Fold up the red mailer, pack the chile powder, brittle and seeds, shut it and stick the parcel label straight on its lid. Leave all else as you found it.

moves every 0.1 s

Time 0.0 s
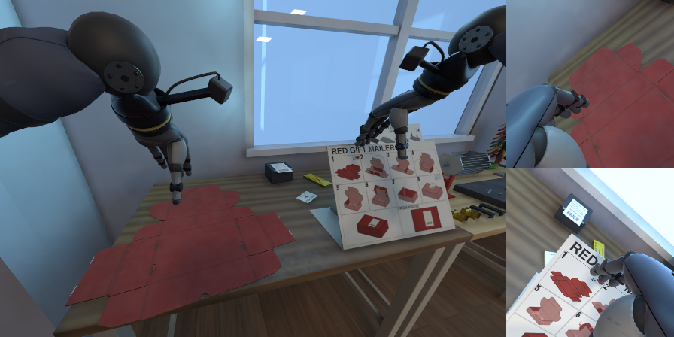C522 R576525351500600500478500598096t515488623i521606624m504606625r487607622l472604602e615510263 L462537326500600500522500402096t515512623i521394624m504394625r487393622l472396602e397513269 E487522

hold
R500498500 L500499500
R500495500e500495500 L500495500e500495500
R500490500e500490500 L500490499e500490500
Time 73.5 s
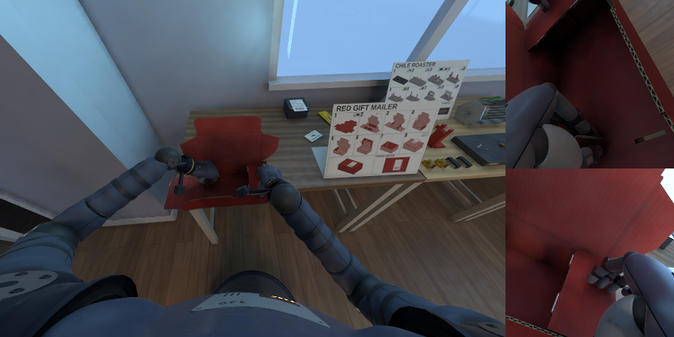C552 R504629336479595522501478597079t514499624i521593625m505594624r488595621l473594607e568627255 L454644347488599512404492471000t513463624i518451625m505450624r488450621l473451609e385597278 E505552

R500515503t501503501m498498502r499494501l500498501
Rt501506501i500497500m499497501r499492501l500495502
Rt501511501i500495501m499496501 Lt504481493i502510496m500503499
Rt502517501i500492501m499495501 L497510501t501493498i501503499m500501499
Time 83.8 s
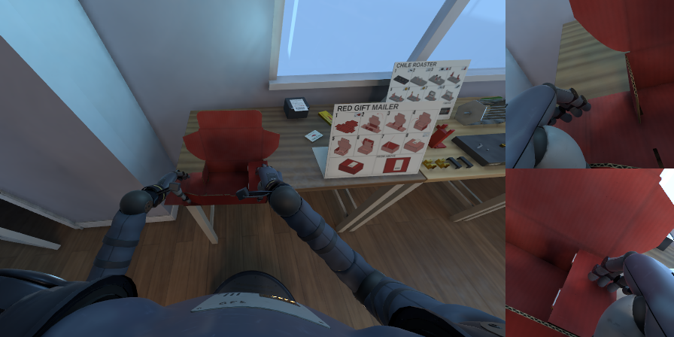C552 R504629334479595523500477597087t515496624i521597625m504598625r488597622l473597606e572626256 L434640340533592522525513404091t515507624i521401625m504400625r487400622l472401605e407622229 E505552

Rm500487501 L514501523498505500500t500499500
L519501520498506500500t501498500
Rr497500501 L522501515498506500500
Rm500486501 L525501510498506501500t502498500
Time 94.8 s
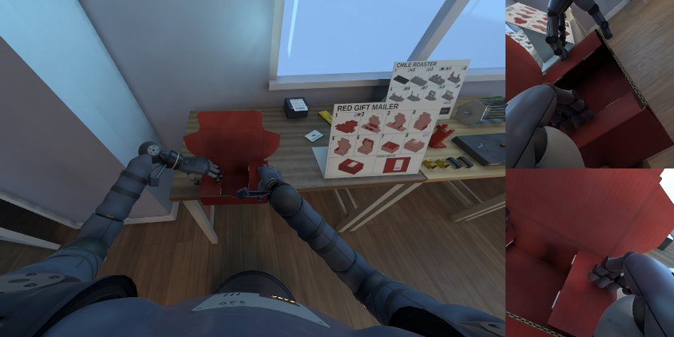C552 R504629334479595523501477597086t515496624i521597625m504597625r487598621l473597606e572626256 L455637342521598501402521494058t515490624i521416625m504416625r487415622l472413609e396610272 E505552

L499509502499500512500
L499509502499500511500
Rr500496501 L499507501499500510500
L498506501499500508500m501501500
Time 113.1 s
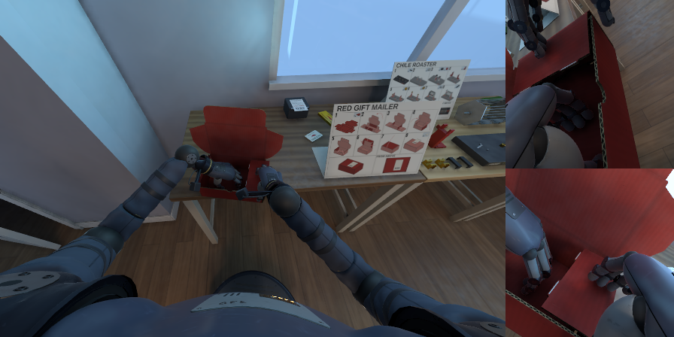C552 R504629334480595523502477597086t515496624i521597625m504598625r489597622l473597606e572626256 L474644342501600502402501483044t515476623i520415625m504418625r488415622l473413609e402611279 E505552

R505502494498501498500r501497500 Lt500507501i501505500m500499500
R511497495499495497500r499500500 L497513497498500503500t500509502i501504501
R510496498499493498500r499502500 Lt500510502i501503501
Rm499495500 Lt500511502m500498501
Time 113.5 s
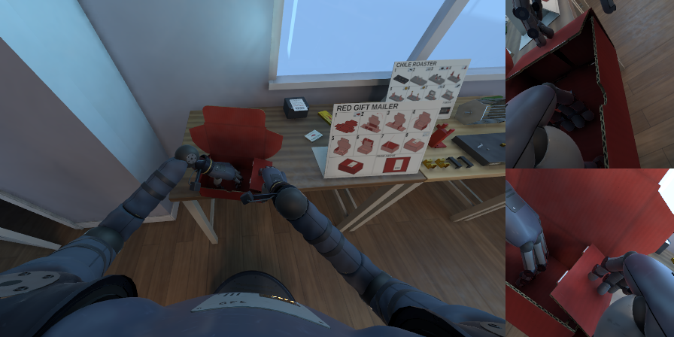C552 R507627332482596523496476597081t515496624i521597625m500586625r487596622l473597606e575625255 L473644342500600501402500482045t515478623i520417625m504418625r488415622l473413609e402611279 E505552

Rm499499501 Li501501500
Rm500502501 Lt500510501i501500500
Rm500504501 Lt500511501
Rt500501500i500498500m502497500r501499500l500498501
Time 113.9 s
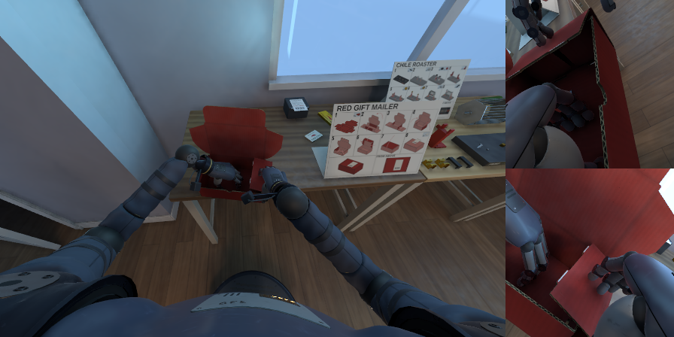C552 R507627332482596523496476597081t515496624i521597625m501588626r487597622l473597606e575625256 L473644342500600501402500482048t515479623i520416625m503417625r488415622l473413609e402611279 E505552

R503501499500494499500t500510500i500489500m503496499r501491500l500491503
R509499496501487498500t500512500i500487500m503496499r501489500l500490503
R515498495501482497500t500511500i500495500r500489500l500495502
R518498496501481497500t500503500i500495500r500496500l500497500
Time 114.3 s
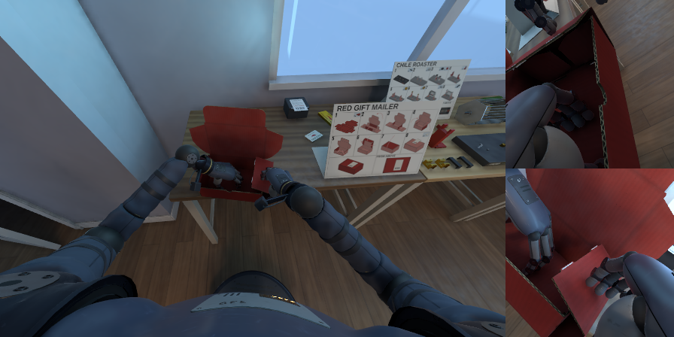C552 R512626329481596521476475594063t515508625i521588625m504584625r488586622l473589609e585622255 L473644342500600501402500482049t515481624i520416625m504417625r488415622l473413609e402611279 E505552

R519498498502481497500i500498500r500497500
R519498499502481498500t500507500i500493500m500497500r500499500
R516500501503481499500t501518499i500489500m500495500
R513502504503481500500t501525497i500486499m500493499
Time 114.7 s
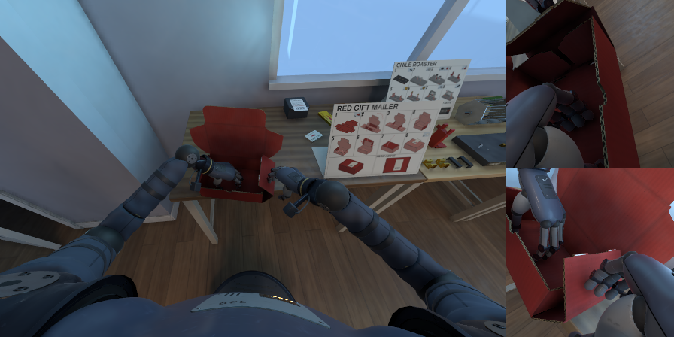C552 R519625329478596519450472582046t515518624i521579625m504581625r488584622l473586609e602612254 L473644342500600501402500482049t515481624i520416625m504417625r488415622l473413609e402611279 E505552

R511503505504481500500t500496500i500502500m500502500
R510502506504481501500i500508500
R509503506504482502500i500512501
R509503507505482502500i500508500
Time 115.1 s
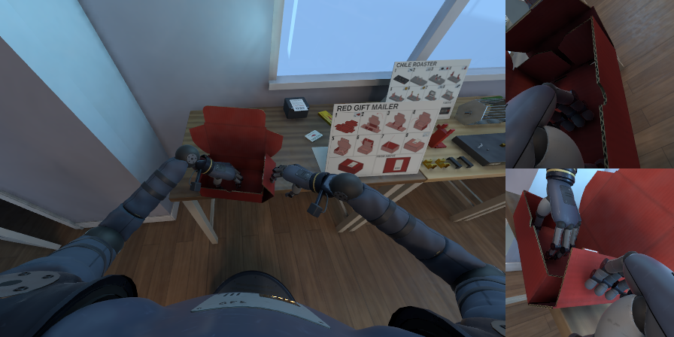C552 R524626330471594518430466563057t515511625i521584625m504583625r488584622l473586609e614601256 L473644342500600501402500482049t515481624i520416625m504417625r488415622l473413609e402611279 E505552

R506504508505482504500i500505500
R502503510505482505500
R499503512505483506500
R497504513505483507500i501500500
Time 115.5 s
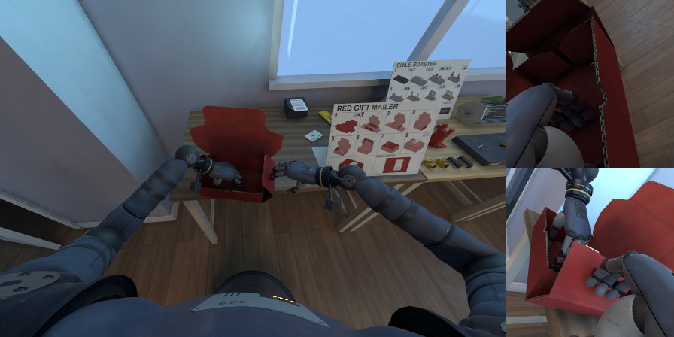C552 R525627334460590517419456540060t515510625i521587625m504583625r488584622l473586609e617595259 L473644342500600501402500482049t515481624i520416625m503417625r488415622l473413609e402611279 E505552

R492504513505484509500
R486504513505485511500i500499500
R478505514505486512500i500499500
R473506515504488512500i499498500
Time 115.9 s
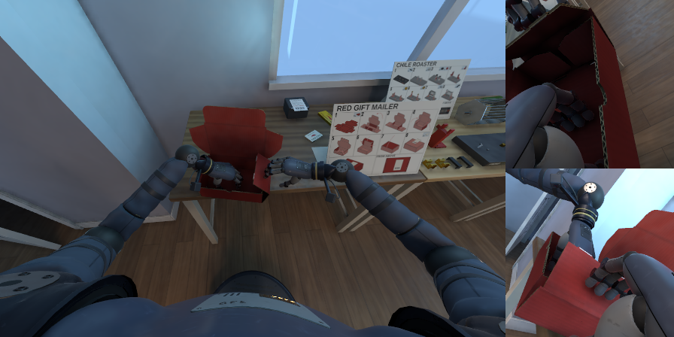C552 R517628340442581513422441519059t515510625i521586625m504583625r488584622l473586609e607603264 L473644342500600501402500482049t515481624i520416625m503417625r488415622l473413609e402611279 E505552

R470507514502492508500
R469508513501495503500i500498500
R473508510499497495500i500499500
R480509507498499488500
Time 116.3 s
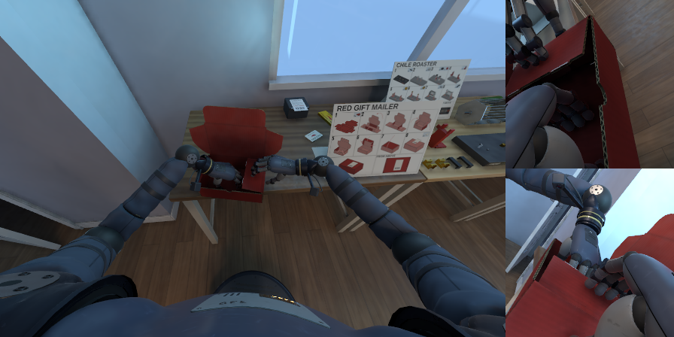C552 R506631344441580509421441513059t515510625i521584625m504584625r488584622l473586609e596607273 L474644342500600501402500482049t515481624i520416625m504417625r488415622l473413609e402611279 E505552

R489506504498500489500m500501501
R496503502
hold
hold
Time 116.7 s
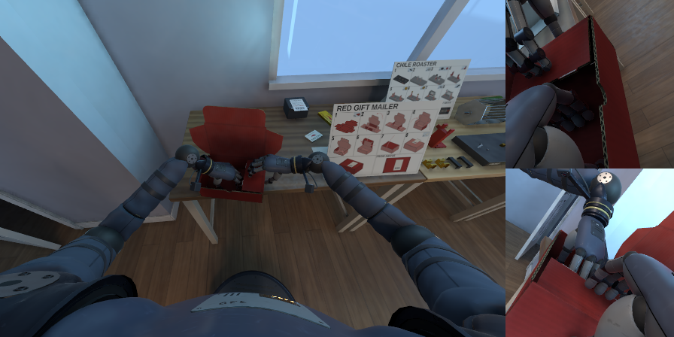C552 R505632344447584508417446513060t515509625i521584625m504585626r488584622l473586609e595605277 L473644342500600501402500482049t515481624i520416625m503417625r488415622l473413609e402611279 E505552

R496504502499500492500t500499500i500495500r500495500l500494500e503489510
R494508502498500484500
R495509502497500482500i500495500r500495500l500494500
R497510502497500483500t500508500i500498500m500497499r500497500l500499500
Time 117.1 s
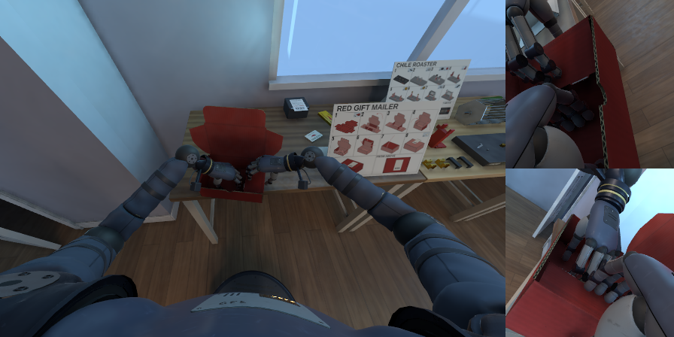C552 R504635344466594505407465515059t515508625i521579625m504584626r488579622l473580609e596599282 L474644342500600501402500482049t515481624i520416625m503417625r488415622l473413609e402611279 E505552

R499510502497500485500
R500511501498500486500t500508499i500498500m500497499r500498500l500499500
R501511501498500486500t500506499i500496500m500496500r500496500l500497500
R501510501498500487500i500494500m500496500r500498500l500496500
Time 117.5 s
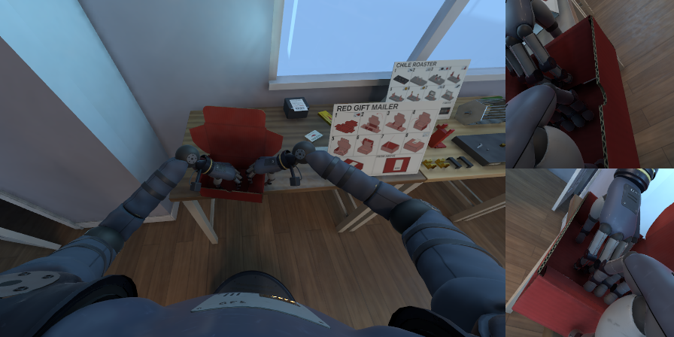C552 R505639344486599502402486516047t515517624i521578625m504580625r488577622l473578609e594594289 L473644342500600501402500482049t515481624i520416625m503417625r488415622l473413609e402611279 E505552

R501509501498500489500t500505500m500496500l500496500
R501507501498500491500t500505500i500496500m500497500r500499500l500496500
R502506501498500493500t500505500i500496500m500497500l500497500
R503504502499500495500t500504500i500496500m500496500l500497500
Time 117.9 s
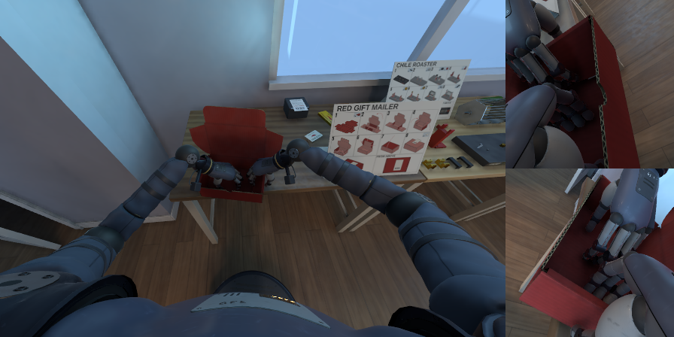C552 R506641344497600499401498516037t515523624i521574625m504576625r488575622l473574609e591592292 L474644342500600501402500482049t515481624i520416625m503417625r488415622l473413609e402611279 E505552

R501503501t500503500i500495500r500499500l500497500
Rt500503500m500496500r500499500l500496500
Rt500503500i500495500r500499500 L499501501500500500500
Rt500504499i500495499m500496499r500499500l500497500
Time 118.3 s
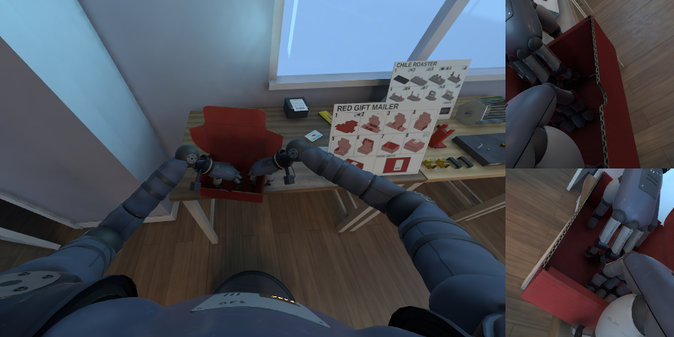C552 R507641344499600499401499516031t516525624i521570625m504572625r488574622l473570609e591591292 L474644341500600501402500482055t515487624i520416625m504416625r488415622l473413609e402611279 E505552

R500500501t500505499i500495499m500496500r500498500l500497500
Rt500507499i500495499l500497500
Rt500508498m500497500
Rt500509498i500494499m500497499r500498499
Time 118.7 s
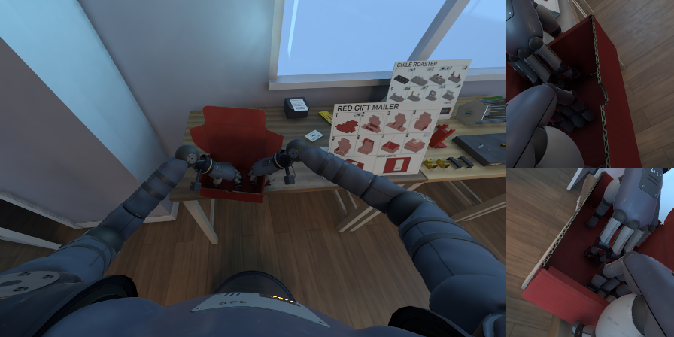C552 R507641344499600499401499516027t516527624i521568625m504569625r488573622l472567609e591591292 L474644341500600501402500482056t515488624i521417625m503417625r488415622l473413609e402611279 E505552

Rt500510498i499493499m500496499l500499500 L499502500
R500499500t500511498m500496499 L498508497499500501500
R501498500501500501500t501512497i499493498m500496499r500499500l500498500 L497514495498501502500
R502498500501500500500t501514496i500491498m500495499l500498500 L496515495
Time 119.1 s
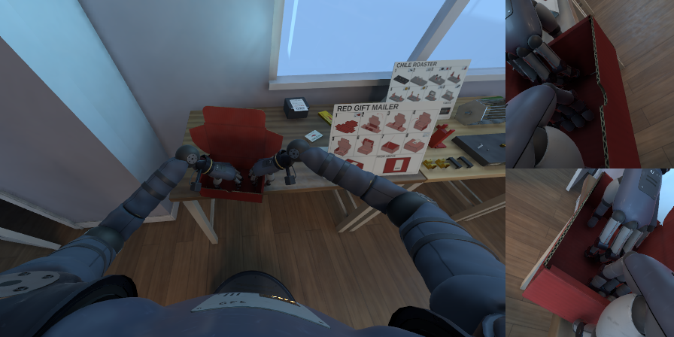C552 R507641344498600500401498516024t515529624i520567625m504568625r488571621l472565609e592591292 L474645342499600501402500482056t514488624i520416625m503417625r488415622l473413609e402611279 E505552

R502499500500500498500t501514496i500490498m500494499l500498500 L496515495
R503499501t501514496i500489498r500499500
R503498501499500498500t501515496i500488497m501493498l500498500
R504498500t502516495i500486496m501492497r500498500
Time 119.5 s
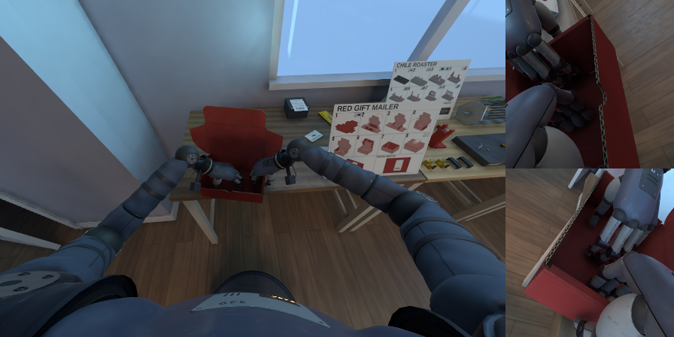C552 R508641344500600500401501516021t515532623i521568626m504568626r488570621l472564609e592591292 L474644341500600501402500482056t514487624i520415625m503416625r488415622l473413609e402611279 E505552

R505498501500501498500t502516495i499485496m501490497
R504498501500501498500t501517494i499484495
R504498502500500498500t501517494m500490496r500498500
R504498503500500498500t501518493i499483495m500489496
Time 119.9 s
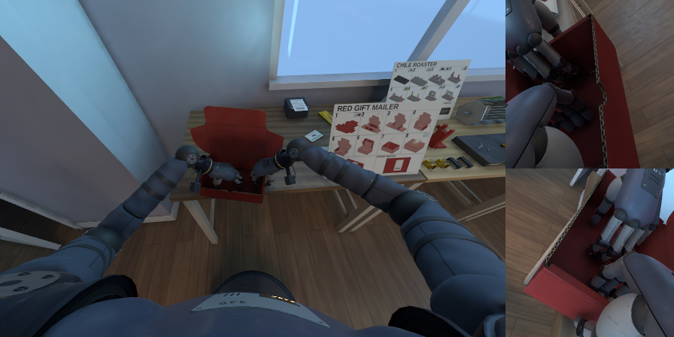C552 R508641343502600500401502516020t516533623i521568626m504568626r488568621l472564609e592590292 L474644341500600501402500483056t513487624i520415625m503415625r488415622l473413609e402611279 E505552

R504497503t501519493i499482495r500498500l500498500
Rt501520492i499482494m500489496r500497500
Rt502521492i499481494m500488496l500498500
Rt502521492i500482494m500489496r500497499l500497499
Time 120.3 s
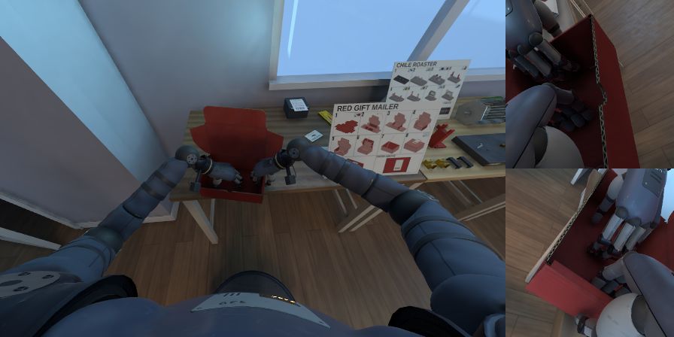C552 R509641343503600500401503516012t516537622i520563625m504564625r488566621l472562609e592590292 L473644341500600501402500483056t513487624i520415625m503416625r488415622l473413609e402611279 E505552

Rt502521491i500482494m500490496r500497499
Rt502522490i500483494m501490496
Rt501522490i499486495m500494499
R499496502t501523489i498485494r500499500
R499495502t501525488i498484494m500493498r500499500
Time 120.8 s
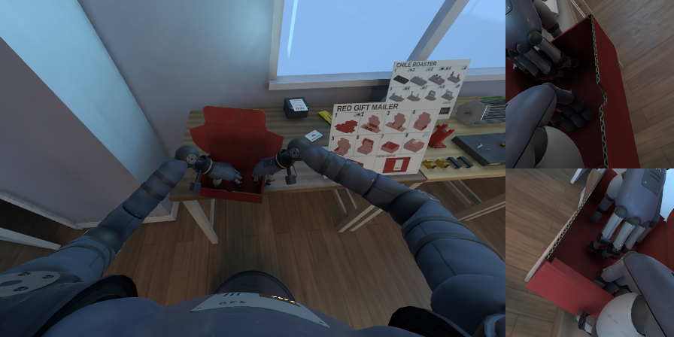C552 R509641343503600500401503516004t516539622i520558624m504559624r488563620l472560608e592590292 L473644341500600501402500483056t513487624i520416625m503416625r488415622l473413609e402611279 E505552

R499494502t502527487i499482493m501492497r500498500
Rt502528486m501491496
R499494502t503530485i499480492m501489496r500498500
R499494502t502531484i498479491m500489495r500498500 L497516497498500502500
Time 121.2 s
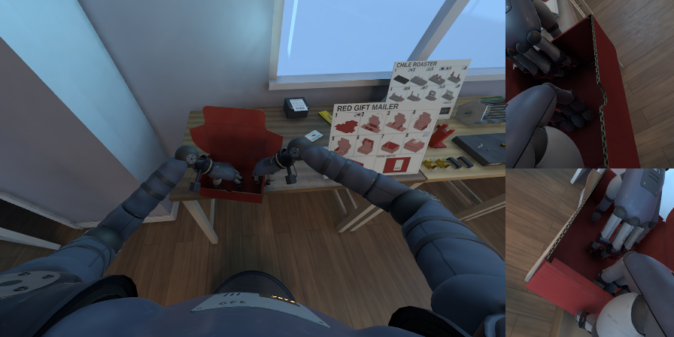C552 R509640343503600500401503516004t516539623i519558625m504559625r488561620l472560608e593590292 L473644341500600501402500483056t514488624i520416625m503416625r488415622l473413609e402611279 E505552

Rt503532483i498478490m500488495r500498500
L496516496
hold
Rt502533482m501488494r500498500
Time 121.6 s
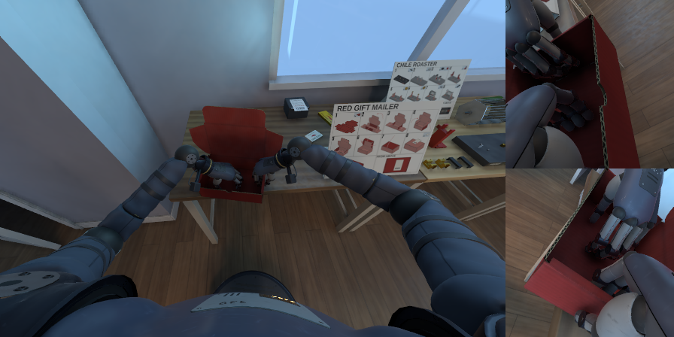C552 R509640343503600500401503516004t517539623i524557625m504558625r488560620l472560608e593590292 L473644341500600501402500482056t513488624i520416625m503416625r488415622l473413609e402611278 E505552

R499496501501500499500t500530485i496481492m501489495
R499495503508500498500t499523490i496485494m501491496r500499500l500500501
R500495505515500498500t498517493i495488496m500493497l500501501
R500495506518499497500t496514495i494491496m500494497
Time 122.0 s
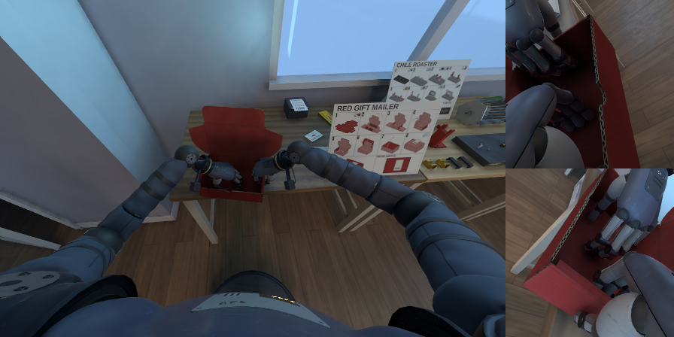C552 R509639344505599511401503516004t517538624i524557626m504558625r488559621l472560609e594590291 L473644341500600501402500482056t514487624i520416625m503416625r488415622l473413609e402611279 E505552

R501495507518499497500t496511496i497492497m500494497r500500501l500499500
R501495507518500497500t498509497i499492497m501494497l500499500
R502497508519500497500t498508498i499494498m500495498
R502499508519499496500t498507498r500498499
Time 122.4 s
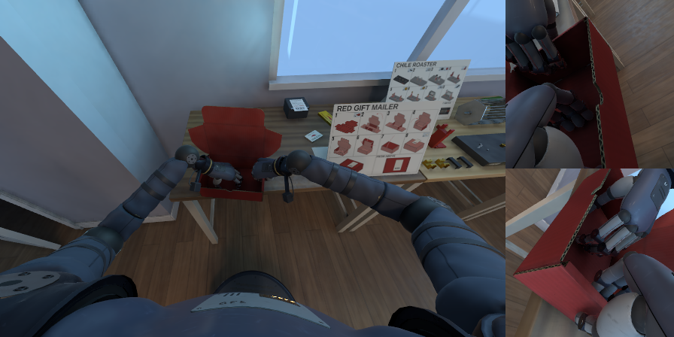C552 R509637348509591540401503516006t516537624i521557626m504558625r488560622l472560609e597591289 L473645342500600502402500482055t512486624i520415625m503416625r488415622l473413609e402611279 E505552

R502501508519499496500t498506498i499495498m500496498l500499500
R502503509518500497500
R502505509518500497500t498506498i500496499r500500501
R503505510519500496500m500497499r500500501
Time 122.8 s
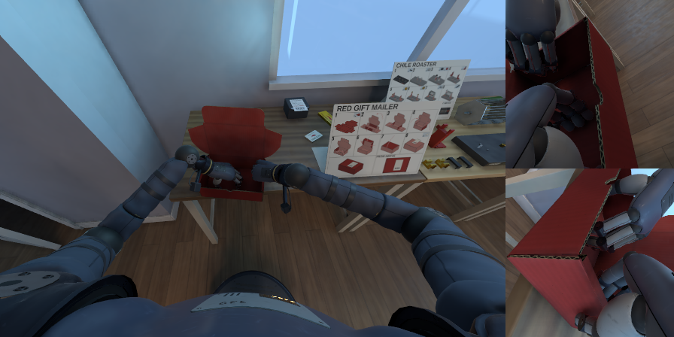C552 R509636352512576563401502516006t516536624i521557625m504557625r488559622l472559609e598596284 L473645342500600502402500482055t512486624i520415625m503416625r488415622l473413609e402611279 E505552

R503507510518500496500
R503512510516500496500t499507498r500498499
R503517508513500497500
R503520505507500498500t500506498
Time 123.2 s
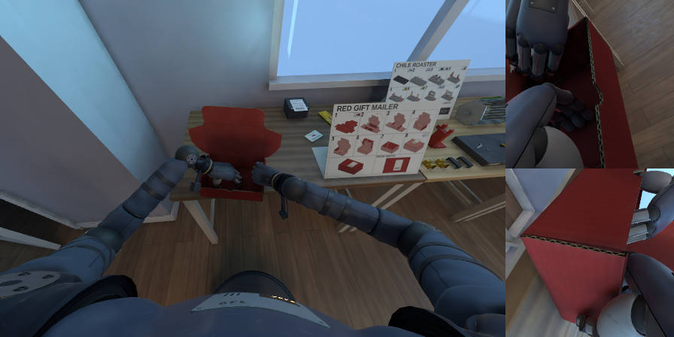C552 R510639355514560579401502516006t513536624i521557626m504557625r488558621l472559609e597603278 L473645342500600502402500482055t512486624i520415625m503416625r488415622l473413609e402611279 E505552

R502522503
R502521502t503505499r500500501
R503521501t503507498m500499500r500500501
R503520501
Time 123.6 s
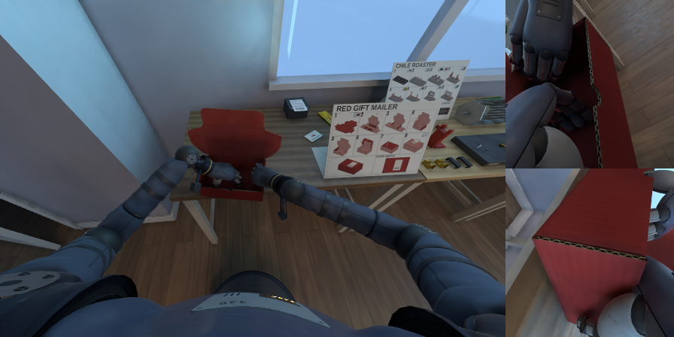C552 R509641356513561578401501516006t512535624i521556625m504557625r488558622l472559609e596604278 L473645342500600502402500482055t512486624i519415625m503416625r488415622l473413609e402611280 E505552

Rr500498499
hold
hold
R504506500492500500500t503506499
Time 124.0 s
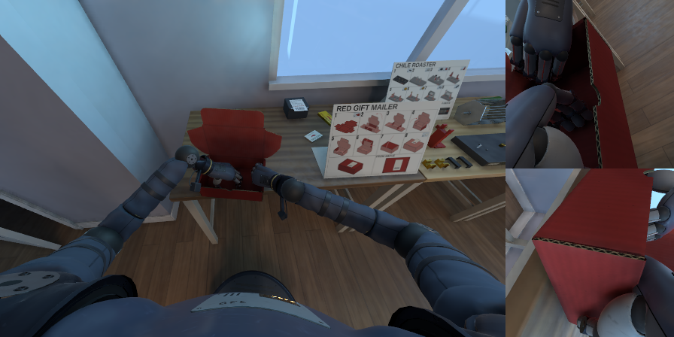C552 R509641355513563576401502516006t512535624i521556625m504557625r487557621l472559609e596604278 L473645342500600502402500482055t512486624i519415625m503416625r488415622l473413609e402611279 E505552

R503493498483500501500t501502500i500499500r500500501
R502479497478500503500t499498500i500500499m500501500r500501500l500501500
R501470495475500505500t498497500i500501500m500502500r500502500l500503500
R501468494473500505500t499496499i500503499m500503499r500503499l500504500
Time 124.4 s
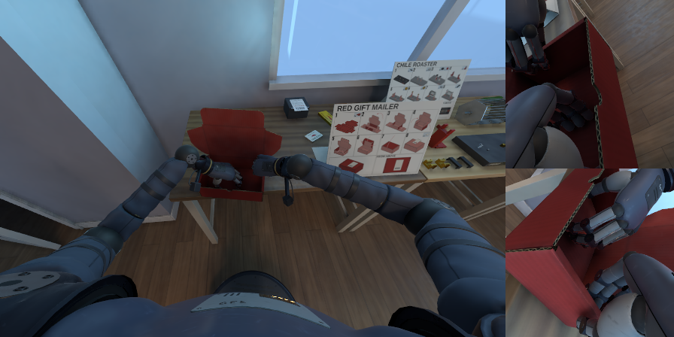C552 R510631352509585551401501515010t512534624i521558626m504559625r487559622l473561609e599591287 L473644342500600501402500482055t512487624i520415625m503417625r488415622l473413609e402611279 E505552

R501469494472500505500t500495500i500505500m500504500r500505500l500506500e501466521
R503473495474503507500t501488500i500515499m500512500r500509500l500510500e501475514
R507478495477509509500t502487500i500515500m500513500r500510500l500511500
R514486495482516510500t502490500i500511500r500510500l500511500
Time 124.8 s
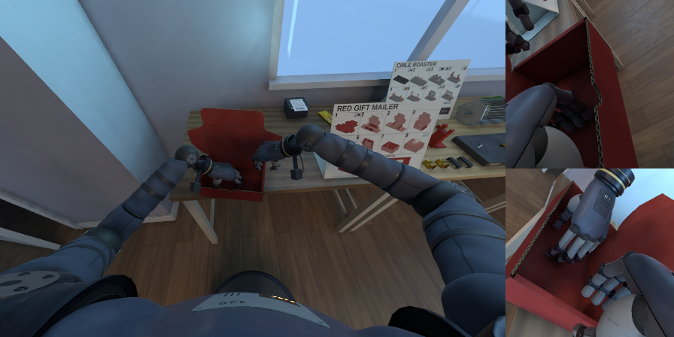C552 R511620348500598519403495524035t514522624i521573625m504571625r487569622l473572609e600581293 L473644341500600501402500482055t512487624i520415625m503417625r488415622l473413609e402611279 E505552

R518492496487521510500m500505500r500508500
R519496496490523510500
R519496496491524511500
R519495496491524511500
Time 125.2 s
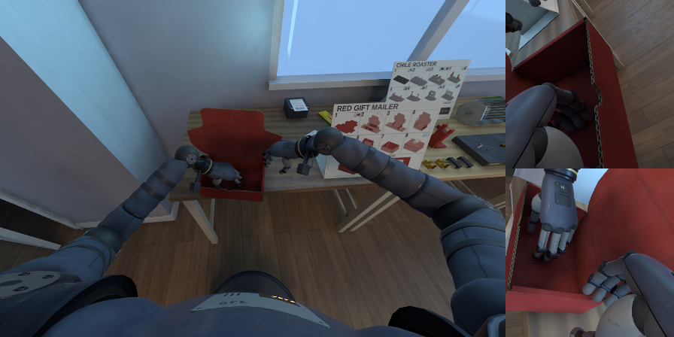C552 R519617346488599507419486557040t514519624i521574625m504574625r487575622l473577609e608582285 L473645341500600501402500482055t512487624i520415625m503417625r488415622l473413609e402611279 E505552

R519495496491524511500
R519496496490524510500
R519496497491523510500
R516498501492523511500
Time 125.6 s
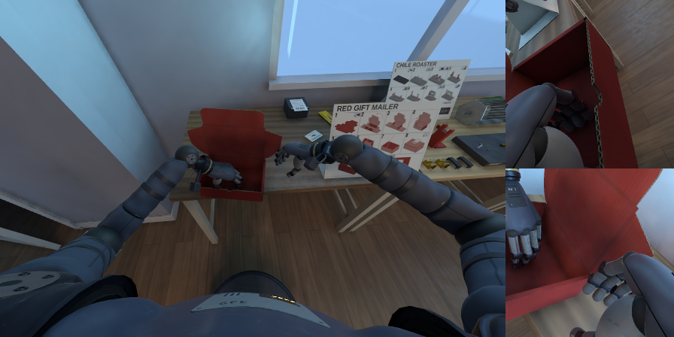C552 R527615343473596501446484583040t514519624i521574625m504574625r487575622l473577609e615584275 L473645341500600501402500482055t512487624i520415625m503417625r488415622l473413609e402611279 E505552

R512500506494524512500
R508502512496524513500
R506504515497524514500
R505505516497524514500e496516490
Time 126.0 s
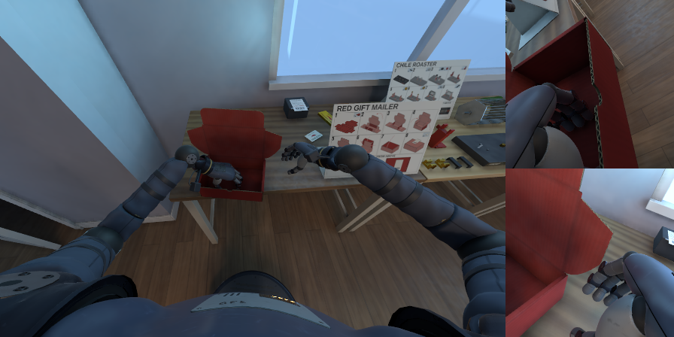C552 R530615348455589508483483597040t514519624i521574625m504574625r487575622l473577609e616589269 L473645341500600501402500482055t512487624i520415625m503417625r488415622l473413609e402611279 E505552

R505505517497524514500
R505505517497524513500
R504506516497524513500
R504505516498524513500
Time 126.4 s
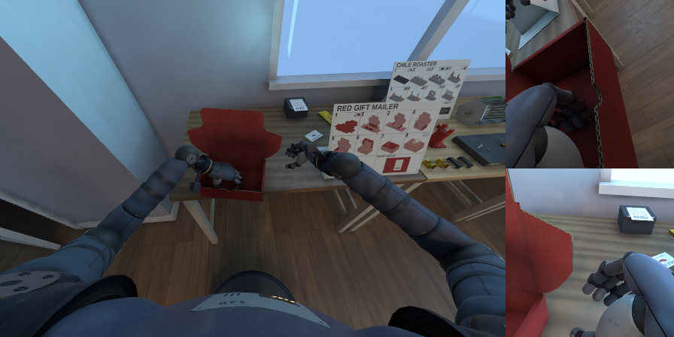C552 R532616355444579523521487597040t514519624i521574625m504574625r487575622l473577609e612597265 L473644341500600501402500482055t512487624i520415625m503417625r488415622l473413609e402611279 E505552

R504505516498524514500
R503505515498524514500
R499505515497523513500
R482504513498517509500
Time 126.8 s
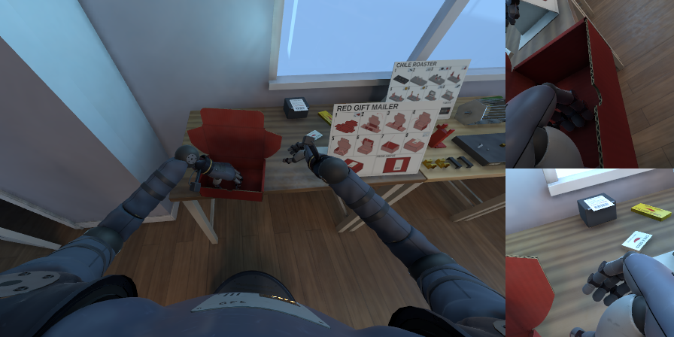C552 R533617362439569540554498584040t514519624i521574625m504574625r487575622l473577609e601609263 L473644342500600501402500482055t512487624i520416625m503417625r488415622l473413609e402611279 E505552

R465503510499511505500e461519514
R462503505499505502500
R470502502
R481502493500501500500
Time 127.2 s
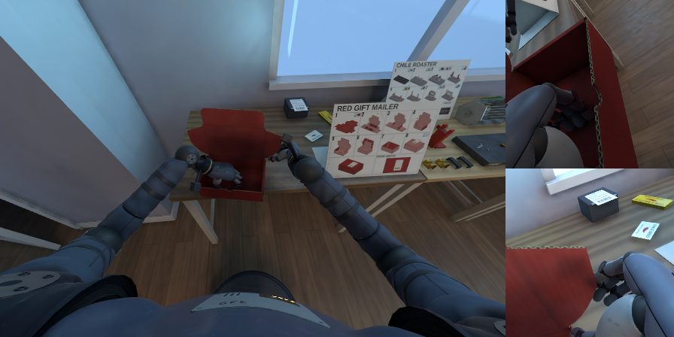C552 R520618363440567544559500581040t514519624i521574625m504574625r487575622l473577609e588615268 L473644341500600501402500482055t512487624i520415625m503417625r488415622l473413609e402611279 E505552

R488502484
R492502479500502500500
R491502479500504500500
R486503480500505500500i500497500e487509492
